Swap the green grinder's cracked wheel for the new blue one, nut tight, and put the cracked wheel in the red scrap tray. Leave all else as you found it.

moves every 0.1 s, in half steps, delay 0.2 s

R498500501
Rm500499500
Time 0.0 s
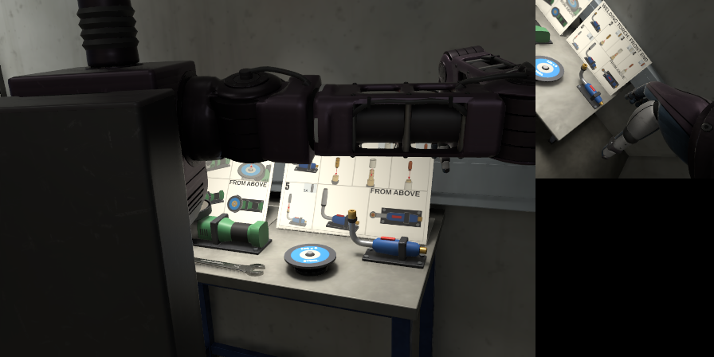C516 R578559471500600500517500599081t513490603i518589604m503590605r489590602l476588586e568523382

Ri498500500m500484499r500491501l500498501
Ri496500500m500463488r500464495l502480506
Ri496500500m501452468r502446473l505455497
Ri497500500m502463463r502455456l506448474
Rm502483472l504465460
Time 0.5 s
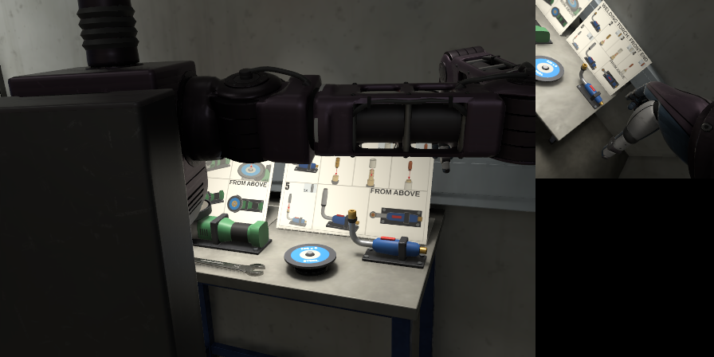C516 R578559471500600500517500599074t513490603i515589604m503563600r489567602l477577590e568523382

Rr501496480
Rm500498494l500499486
Rm500500496r500500498l501500498
R497494499r500501496l500501498
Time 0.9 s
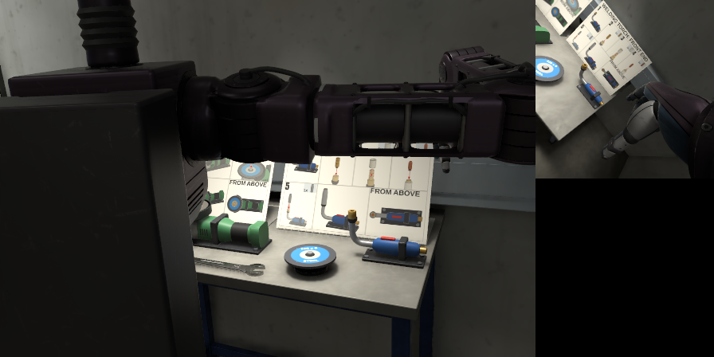C516 R578559471500600500517500599061t513489603i513589604m505537566r492533560l482532553e568523382

R497484499r500501497e500486500
R496472500e500472500
R497460502r500500499e500462500
R497450502e501460502
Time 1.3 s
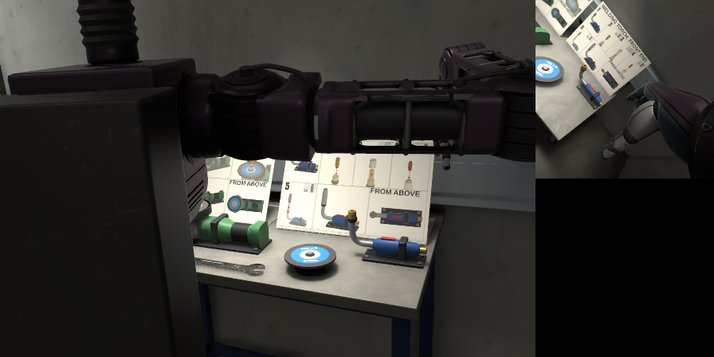C516 R578556471500600500517500599061t513489603i513589604m505537563r492534556l482533551e568522382

R498452501e500460500
R498458501e500460500
R497460499e500460500
R497460499e500460500
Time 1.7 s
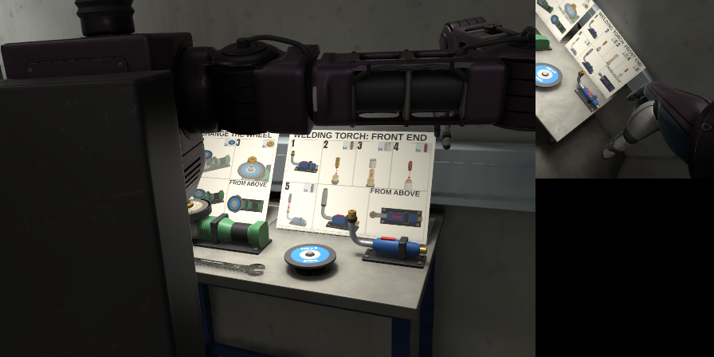C516 R578547471500600500517500599061t513489603i513589604m505537563r492534556l482533550e568514383

R497460499e500460500
R497460502e500462500
R497462502e500462500
R498462501e500462500
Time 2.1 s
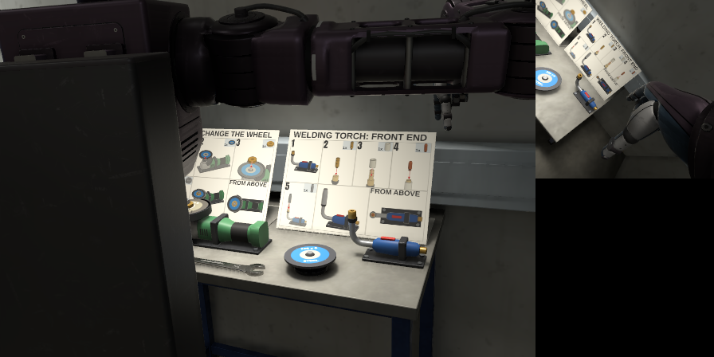C516 R578538471500600500517500599061t513489603i513589604m505537563r492534556l482533550e568505382

R497462499e499462498
R497458499e500460500
R497460502e500460500
R497460502e500460500
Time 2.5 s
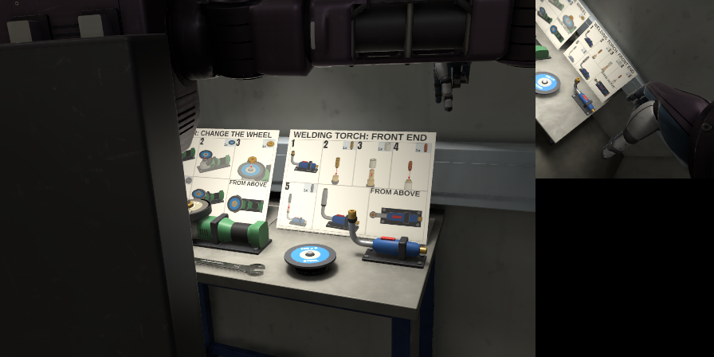C516 R578530471500600500517500599061t513489603i513589604m505537563r492534556l482533550e568497382

R498468501e499462498
R497478499e499466498
hold
hold
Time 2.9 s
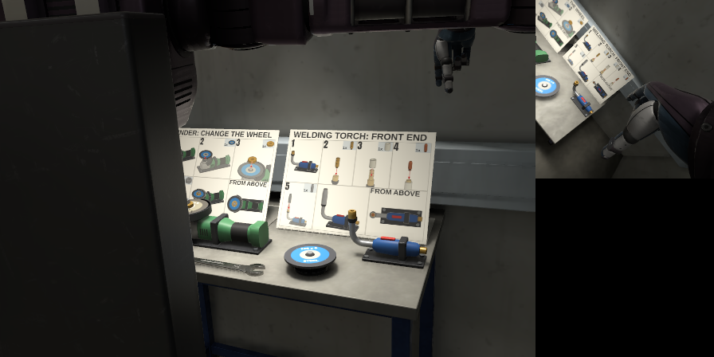C516 R578523471500600500517500599061t513489603i513589604m505537563r492534556l482533550e568489383

R498498501
hold
hold
B500501500
B503504501
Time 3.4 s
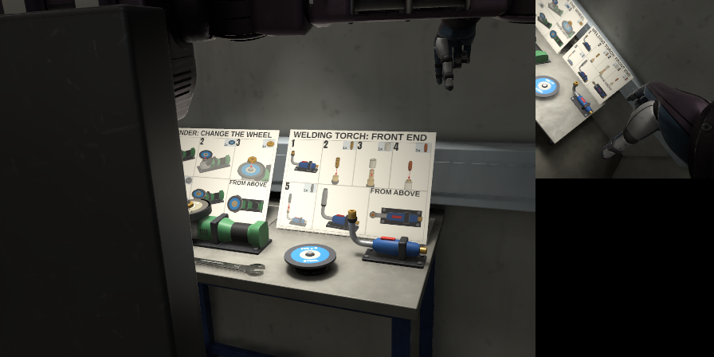C516 R578522471500600500517500599061t513489603i513589604m505537563r492534556l482533550e568486382

B507510501
B512518502
B516525503
B520531504
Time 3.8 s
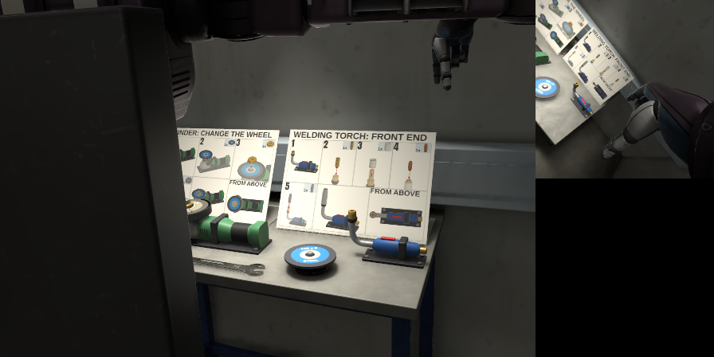C516 R577522472500600500517500599061t513489603i513589604m505537563r492534556l482533550e567486384

B524536504
B527541505
B531546506
B533551506
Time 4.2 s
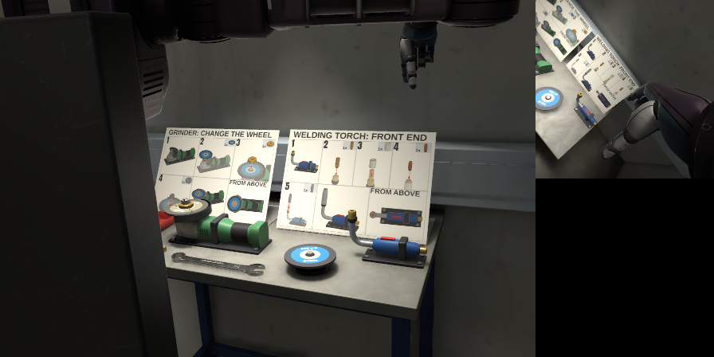C516 R564522485500600500516500599061t513489603i513589604m505537563r492534556l482533550e556486396

B535554506
B537556507
B539559508
B539560507
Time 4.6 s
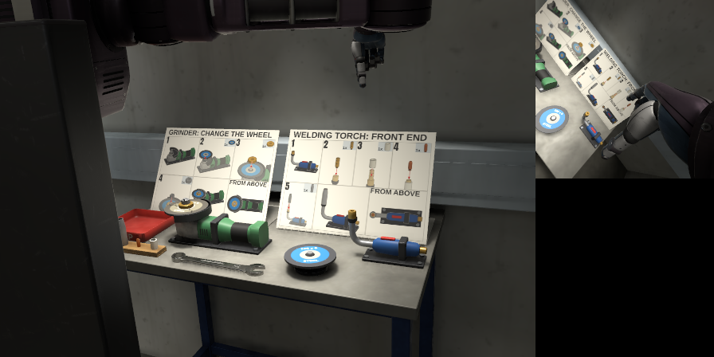C516 R544522504500600500514500599061t513489603i513589604m505537563r492534556l482533550e537486415

B539560507
B538559507
B537557507
B536555507
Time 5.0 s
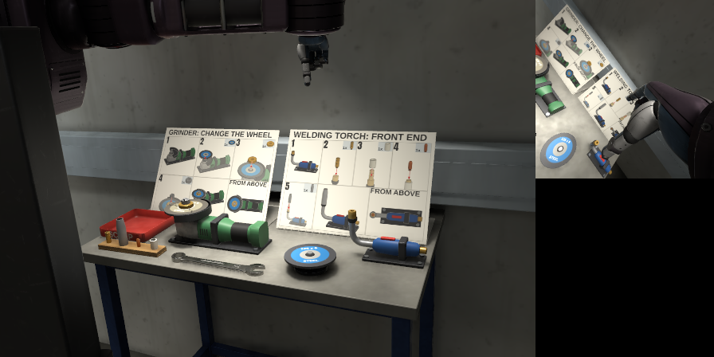C516 R519522527500600500512500599061t513489603i513589604m505537563r492534556l482533550e513486438

B535554507
B533550506
B529544505
B526540505
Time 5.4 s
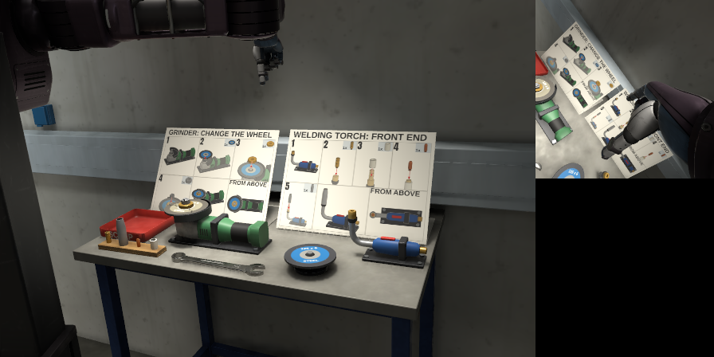C516 R495522548500600500510500600061t513489603i513589604m505537563r492534556l482533550e491486459

B522534505
B519528504
B515522502
B511516502
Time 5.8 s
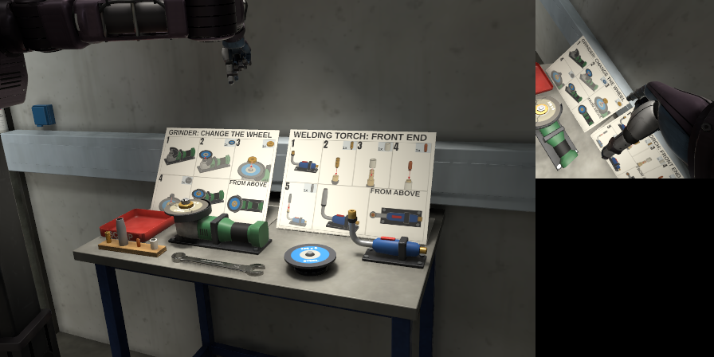C516 R476522564500600500508500600061t513489603i513589604m505537563r492534556l482533550e475486474

B506510501
hold
hold
hold
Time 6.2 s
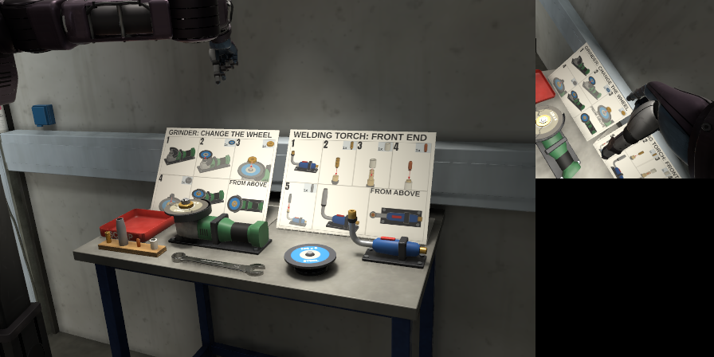C516 R469522570500600500508500600061t513489603i513589604m505537563r492534556l482533550e468486480

hold
hold
hold
hold
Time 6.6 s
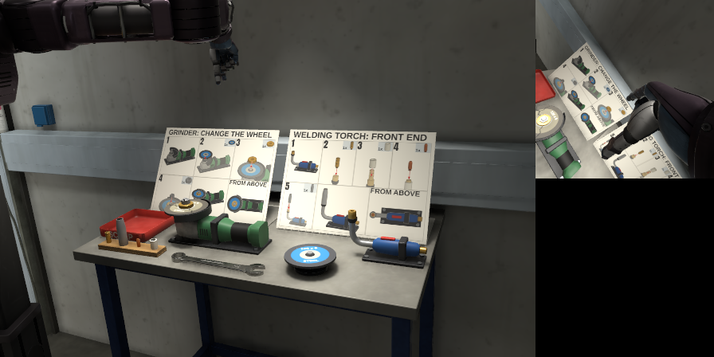C516 R469522569500600500508500600061t513489603i513589604m505537563r492534556l482533550e468486480

hold
hold
R480528502500498500500t500509501i500492501
R463560504t500512501i500489501
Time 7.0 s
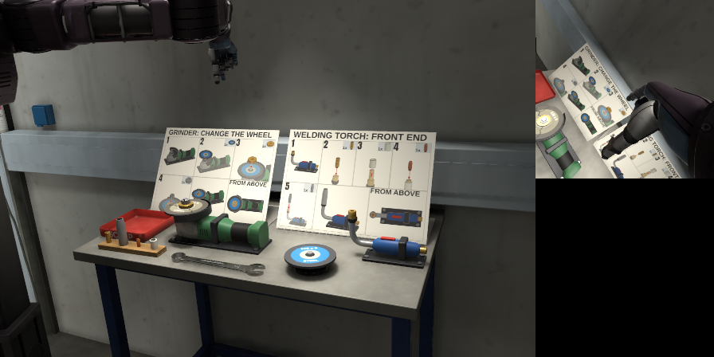C516 R469522570500600500508500600061t513489603i513589604m505537563r492534556l482533550e468486480

R448586506500496500500t500514501i500486501
R440600508500496500500t500512500i500487500
R435610509500496500500t500512500i500487500
R435610509500496500500t500513500i500488500
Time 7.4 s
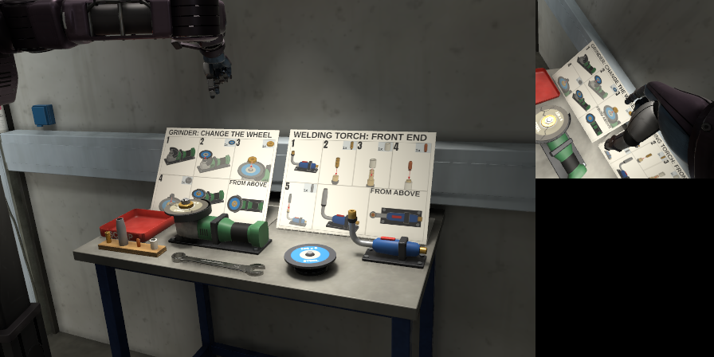C516 R463533570500600500506500600044t513500605i513578605m505537563r492534556l482533550e468486481

R434608507500494500500t500512500i500489500
R434610507t500509500i500495500
R434610507502496499500t500501500i500496500
R437604508502496499500t500502500
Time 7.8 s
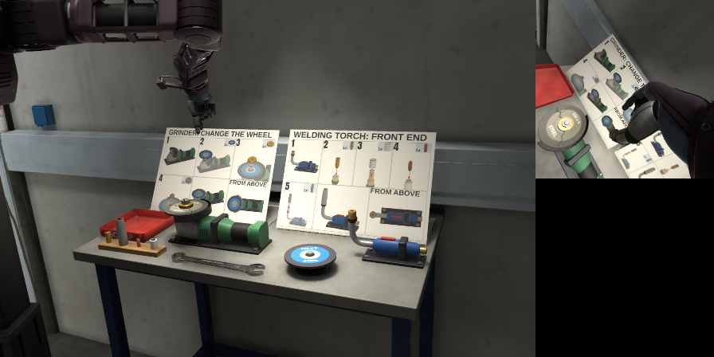C516 R450556572500600500503500600022t513515605i513563605m505537563r492534556l482533550e468487490

R448586506501496502500t501507498i501490498m500500499r500500499l500500499e488526573
R463562504t500502500i499499500r500499500e489522548
R480530502502498499500t501512497i501488497m500500499r500500499
R490512499t499498501i499504501m500500501r500500501l501500500
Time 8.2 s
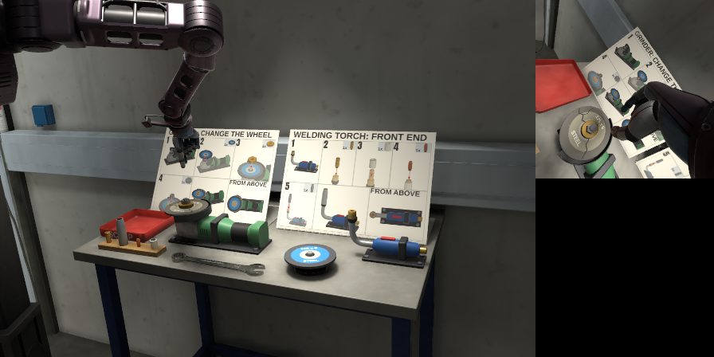C516 R437578573500600500500500600015t513519604i513558605m505537563r492534555l482533550e467492507

Rm500500501
hold
hold
hold
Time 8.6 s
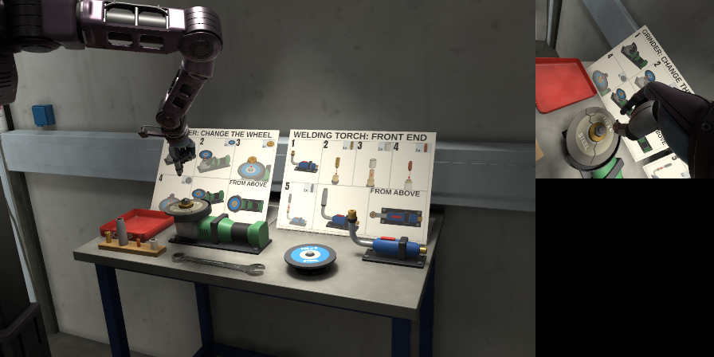C516 R435583574500600500499500600010t513523604i513555605m505537563r492534556l482533550e466494510

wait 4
R497498499
hold
hold
hold
R497510499500480500500
R497522499500456500500
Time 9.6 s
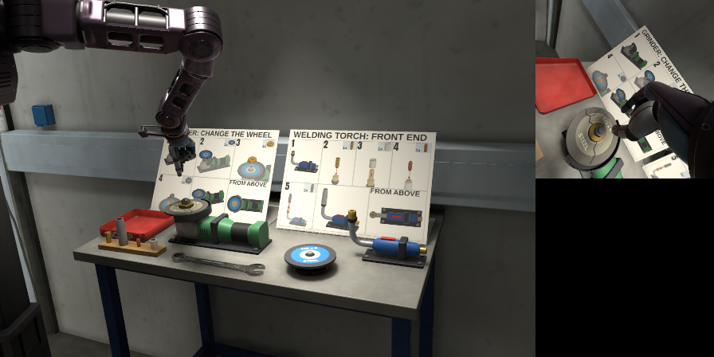C516 R435582574500600500499500600014t512521605i513558605m505537563r492534556l483533550e466494510

R497530499500440500500
R498532501500434500500
R498534501500430500500
R500534500500428500500
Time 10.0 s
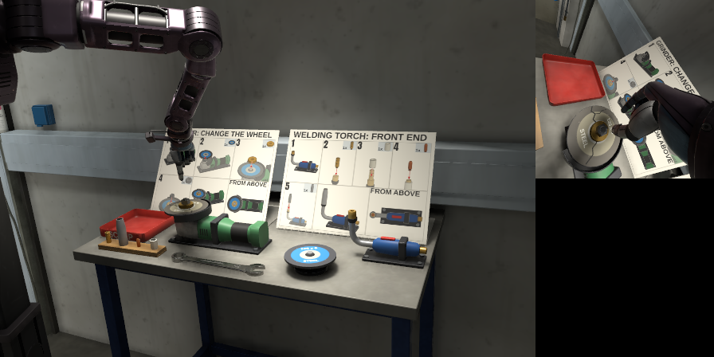C516 R435586573500600500473500596014t512521605i513558605m505537563r492534556l483533550e465494512

R500534500500428500500e475512555
R497532499500432500500e476532542
R497528495497444499500e480536526
R498520497497458499500e484532516
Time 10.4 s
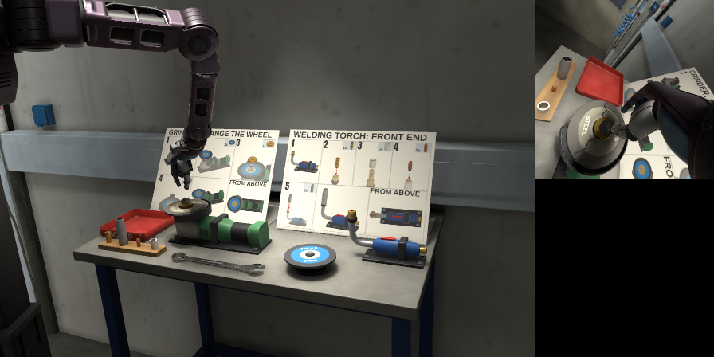C516 R435594574500600501428499569014t512521605i513558605m505537563r492534556l483533550e461494524

R498512497500476500500e491522508
R497504499500490500500e497512499
hold
hold
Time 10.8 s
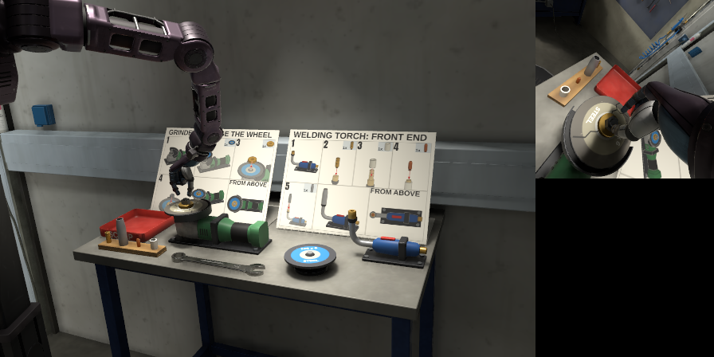C516 R435599573500600500410500543014t512521605i513558605m505537563r492534556l483533550e457501528

hold
Re502506492
R497500499
hold
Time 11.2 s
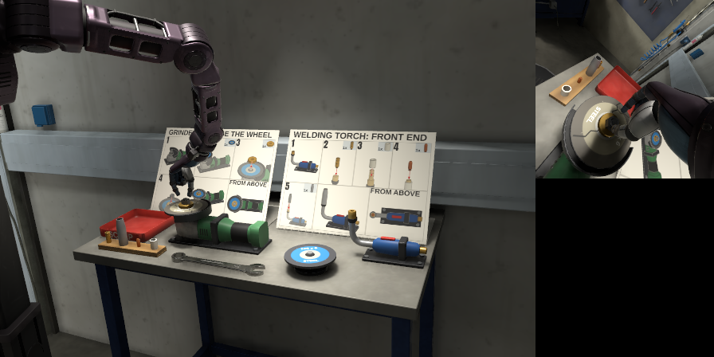C516 R435599573500600500409500542014t512521605i513558605m505537563r492534556l483533550e457501528

hold
hold
R499508498
R500516496
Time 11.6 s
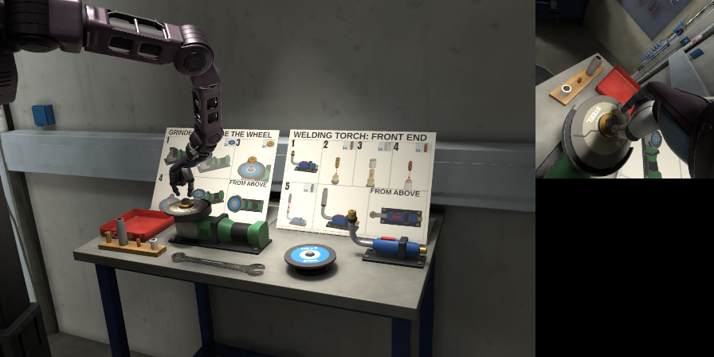C516 R435599573500600500409500542014t512521605i513558605m505537563r492534556l483533550e457502527

R500522496
R500522496
R502522496
R501518497
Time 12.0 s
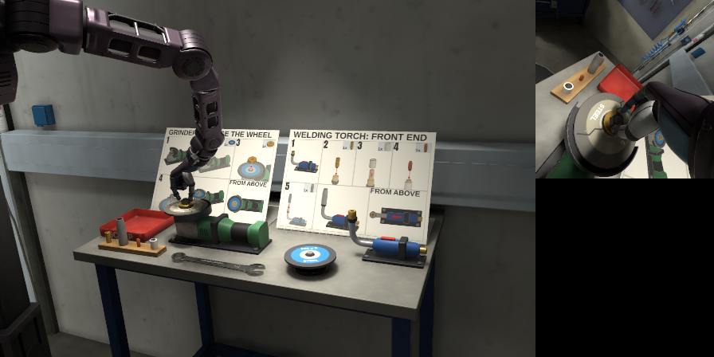C516 R435603573500600500409500542015t512520605i513558605m505537563r492534556l483533550e457505527

R500518496
R498518497500498500500
hold
Rt502499501
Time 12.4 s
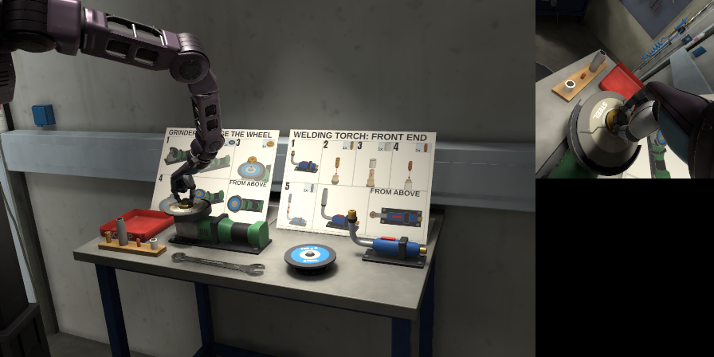C516 R436604572501600500410500543014t511521604i513559605m505537563r492534556l483533550e456507528

R500516500
R499506498i500499500
R503498501
R516496511
R527496514
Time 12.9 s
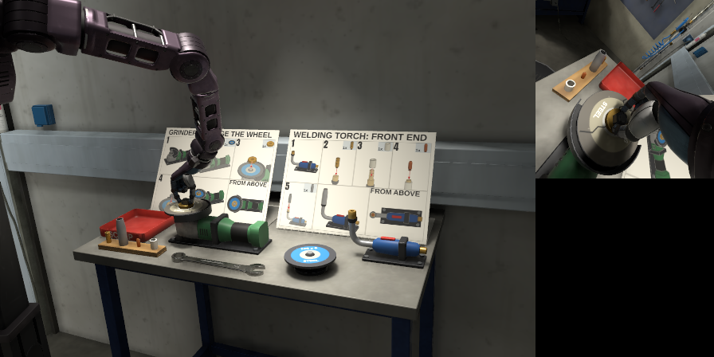C516 R436604573501600500409501542014t512521604i513559605m505537563r492534556l483533550e456506528

R505496481
R478496448t499500499i500496499
R458498458
R459498494i501494499
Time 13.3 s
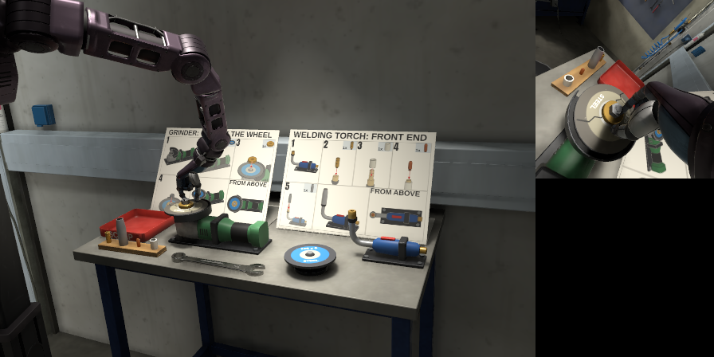C516 R439603574500600500409500542016t513520605i512561606m505537563r492534556l483533550e456506527

R483498541
R516498565i500500501
R536498541t499501500i500501500
R537498503t494506500
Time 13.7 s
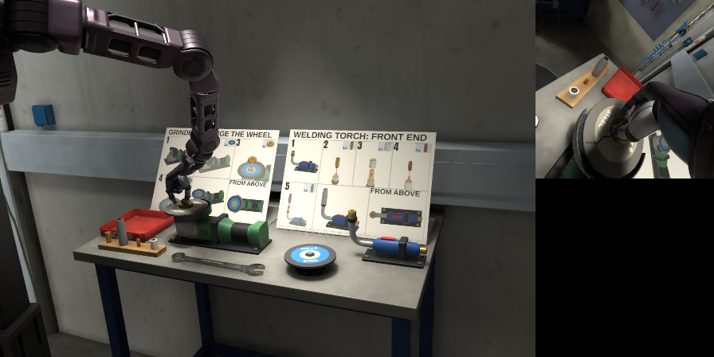C516 R433603571500600500409500542015t514520604i513557605m505537563r492534556l483533550e456505527

R509500457t498503500
R477498435t500501500
R457496456
R458498497i501495500
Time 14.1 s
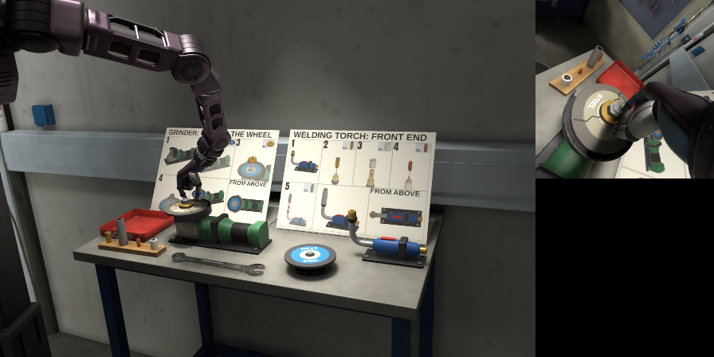C516 R439603574500600500409500542015t512521604i512559605m505537563r492534556l483533550e456506527

R486498543
R518500564
R537500543
R538498505t492505500
